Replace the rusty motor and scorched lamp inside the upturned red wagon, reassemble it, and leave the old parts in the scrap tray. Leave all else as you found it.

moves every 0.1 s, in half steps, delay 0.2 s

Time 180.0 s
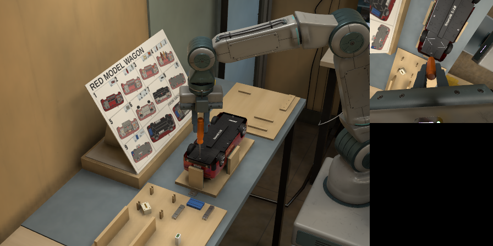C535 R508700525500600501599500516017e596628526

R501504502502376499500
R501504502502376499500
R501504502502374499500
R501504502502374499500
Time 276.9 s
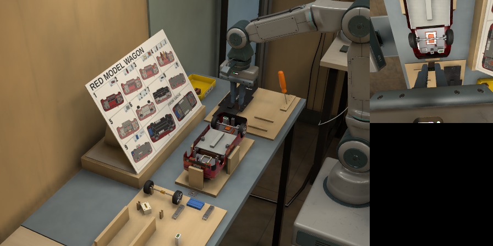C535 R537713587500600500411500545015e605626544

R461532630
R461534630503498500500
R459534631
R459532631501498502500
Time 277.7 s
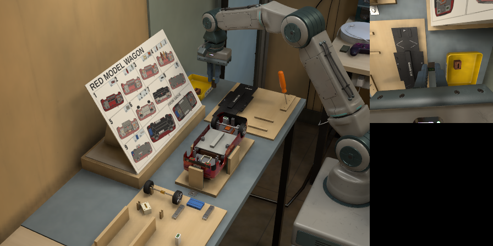C535 R520726642500600499410500543015e576651580

R469526592
R479522560501498502500
R488520533
R494510512
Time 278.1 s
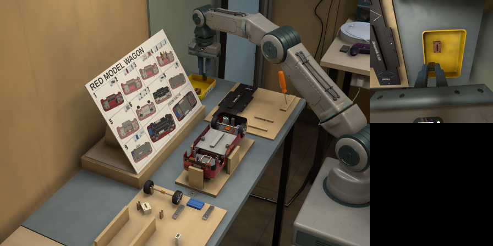C535 R514731662500600500410500543015e570669593

hold
hold
R500500500
R500502500500502500500
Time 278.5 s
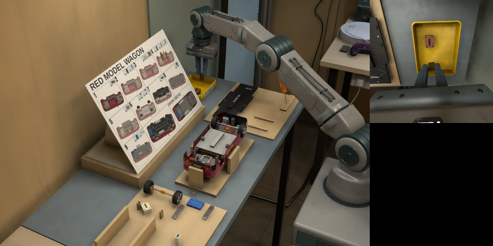C535 R513734666499600500409499542015e568677597

R503512497499508498500
R505522493499512498500
R503530495
R502532499502504499500
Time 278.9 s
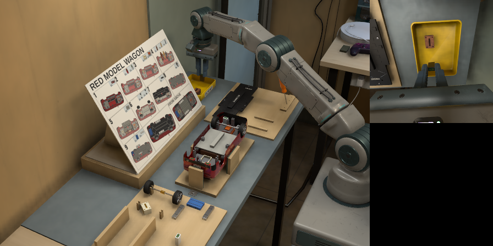C535 R513736666500600500411500546015e568676597

R500526500
R500518500
hold
R500502500500500500511
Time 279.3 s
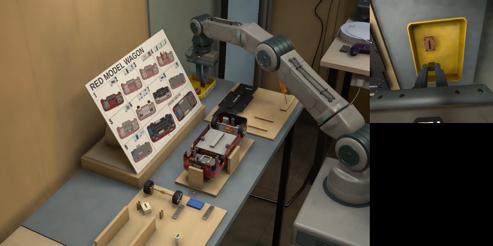C535 R513742665501600500412501548015e568676596

hold
hold
hold
hold
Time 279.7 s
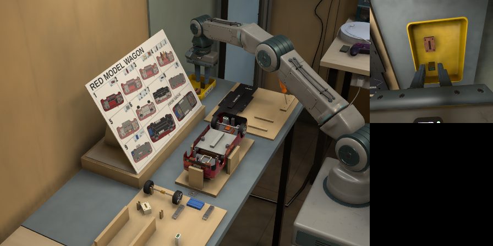C535 R513742665501600500412501548026e568676596

hold
R501486494500500503500
R503472485500502503497
R507468458498510501500
R511472427500518500500e512418439
R513466399500524500500e519398415
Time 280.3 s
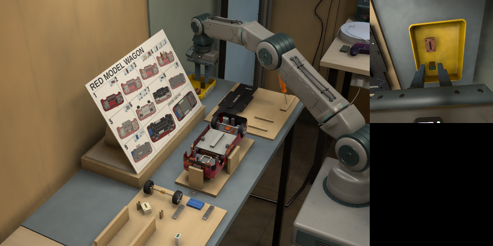C535 R514738663499600500413499549023e569670593

R518460380500528500500e527398406
R519460371498530501500e534406403
R520460368498530501500
R517458368499530498500
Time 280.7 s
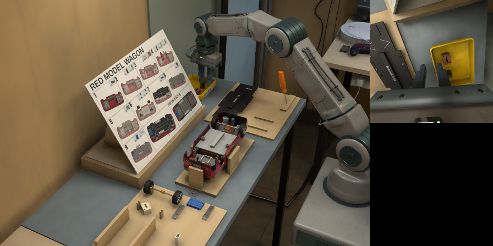C535 R517731641499600500423499564023e575649574

R516460371499530498500
R515466385497526500500
R513470405497522500500
R507480432499516498500
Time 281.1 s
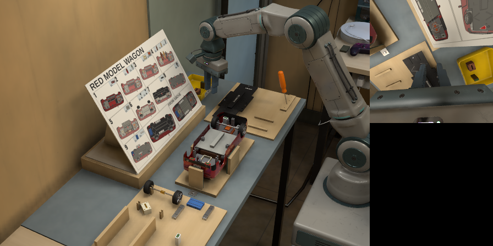C535 R520723613499600500439499579023e585635556

R500488449499512498500
R492496445500512500500
R486500429498516501500
R479498401498522501500
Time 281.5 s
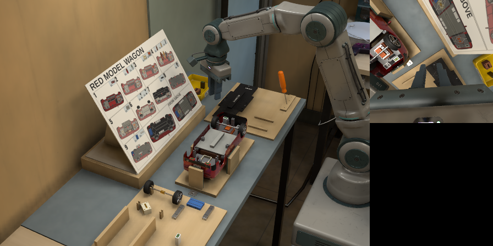C535 R521719599500600500449500586023e590632549

R472498383499528498500
R468500369499530498500
R469500366498532501500
R470498365498532501500
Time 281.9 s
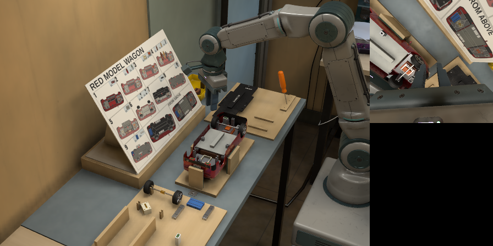C535 R517719578500600500464500593023e592630541

R472500363497532500500
R469502363499532498500
R470500365500532500500
R470500365498532501500
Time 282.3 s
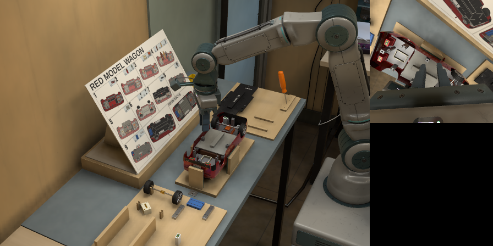C535 R510719549500600500487500599023e592629534

R469500366498532501500
R469506366498532501500
R470516365498532501500
R471530369497530500500e456526446
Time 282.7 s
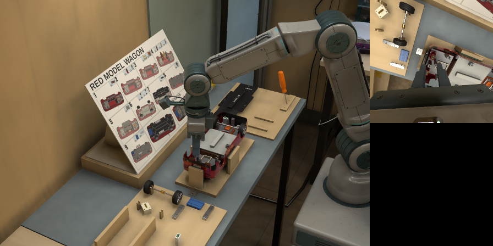C535 R505719524500600500507500600023e588631529

R471540372497530500500
R471546372498530501500
R472546376498530501500
R475542389498526501500
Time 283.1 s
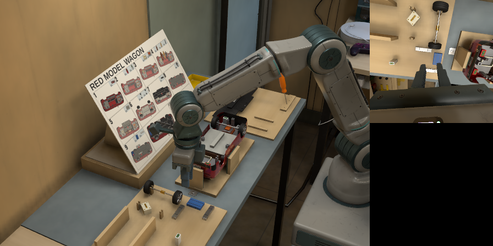C535 R497726492500600500532500595023e576638514

R478536410498520501500
R488530440498514501500
R493524469500508500500
R497514490
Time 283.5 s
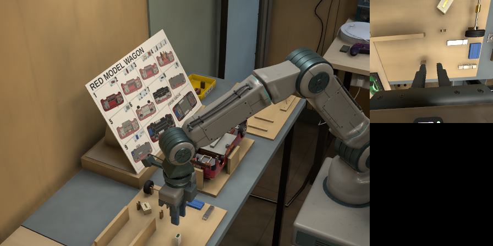C535 R493734472500600500547500588023e570645505

hold
R500500500
hold
R500500500
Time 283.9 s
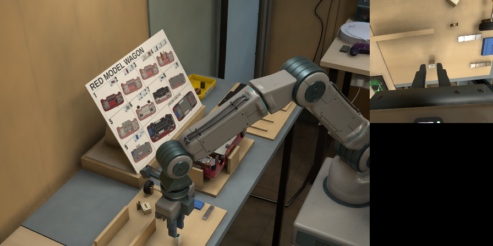C535 R492737468500600500550500586023e567648502

R501508502500492500500
R504516502500488500500
R503520500500490500500
R502518499
R500510500
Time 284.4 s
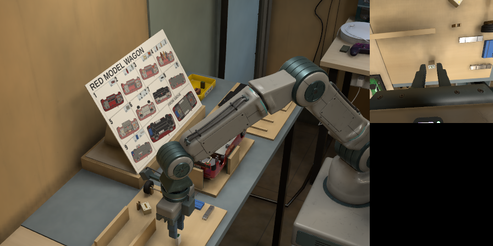C535 R492739468500600500546500589023e567648503

hold
hold
R500500500500500500477
hold
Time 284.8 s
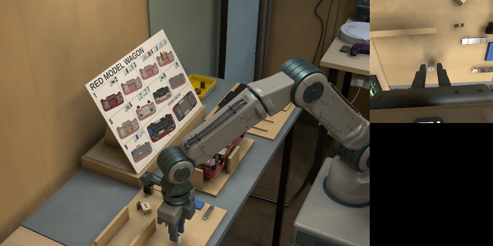C535 R492741468500600500545500590023e567648502

hold
hold
hold
hold
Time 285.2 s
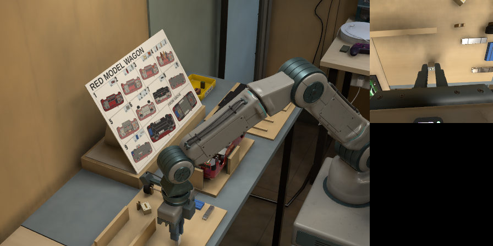C535 R492741468500600500545500590015e566648502

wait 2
R500486500
R501470502
R503452507498498501500
R508444517500494500500
R518446542500484500500
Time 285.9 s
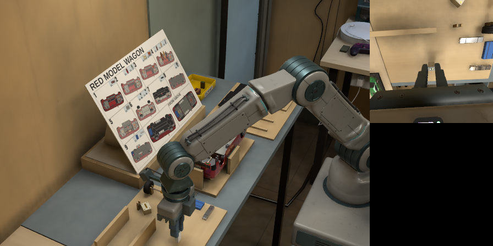C535 R493736469499600500544501590015e568646504

R531454567500472500500
R543456594500462500500
R548454607502456499500
R553452614502454499500
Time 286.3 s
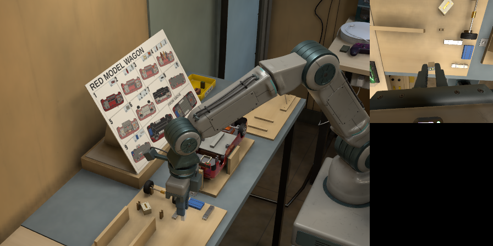C535 R499725482499600499526501596015e577638513

R553454617502452499500
R554462618502450499500
R556472620502450499500
R557482621502450499500
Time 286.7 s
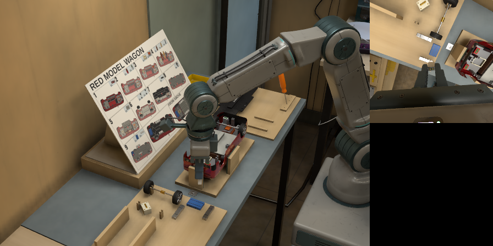C535 R510716506499600499491501600015e592629525

R557488624502450499500
R557496624502448499500
R557498624502448499500
R555500622502448499500
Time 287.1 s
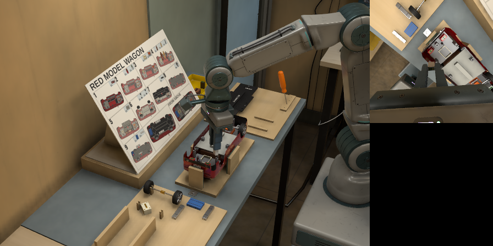C535 R522713532499600499456501590015e606626532

R555500622503450500500
R555500622503450500500
R553502617503452500500
R544508598502458499500
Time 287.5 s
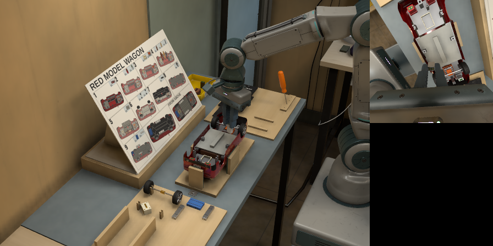C535 R532713554499600499429500571015e612625534

R533514576502468499500
R519526546502480499500
R510538522503490500500
R503540507
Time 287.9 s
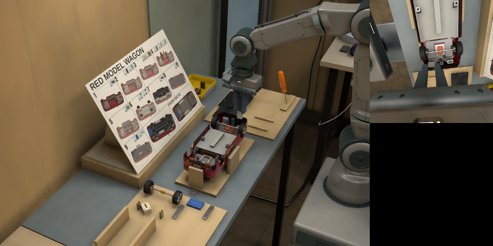C535 R541715573500600499413500549015e614625536

R501534502
R500520500500500500500
hold
hold
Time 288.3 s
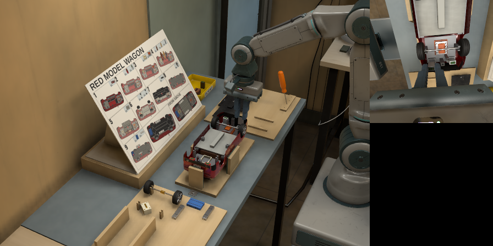C535 R541723575500600500411500546015e611625537

R498502501
R496506501499498498500
R496508501
R498506501
hold
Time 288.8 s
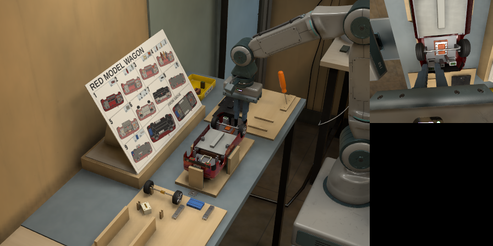C535 R541724575500600500411500546015e610625538

R500502500
hold
hold
hold
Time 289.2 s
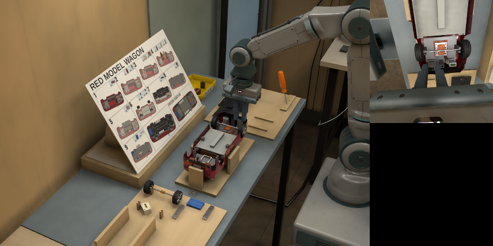C535 R541725575500600499411501546015e609625538

R502502499
R502504499501502502500
R500506500
R500506500
R500510500
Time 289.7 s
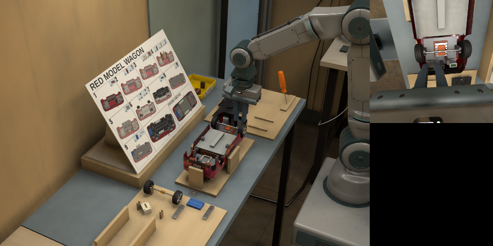C535 R541726575499600500411499546015e610625538

R501510502
R501512502
R500508500
hold
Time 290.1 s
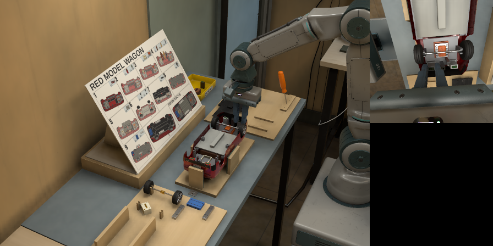C535 R541727575500600500411500546015e609625538

hold
R500500500
hold
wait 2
R500500500500500500510
